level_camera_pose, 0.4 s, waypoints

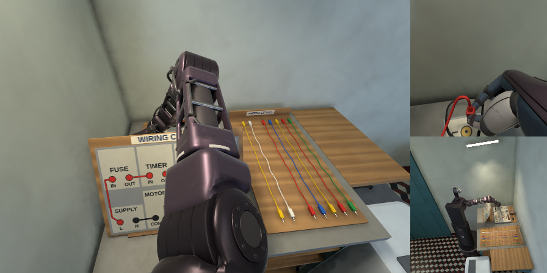R -254 516 464, -23 83 -51, -90 2 43, 0, tips 12 29 104, 15 46 105, 6 38 53, -9 36 47, -18 35 43. Base. Head -80 42. Camera 604, 0 67 74, 100 0 0
R436629366477583449410502543000t500500500i500500500m500500500r500500500l500500500 B500500500 E500500

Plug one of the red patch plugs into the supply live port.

R438632364477579443410504542000t503513496i501487494
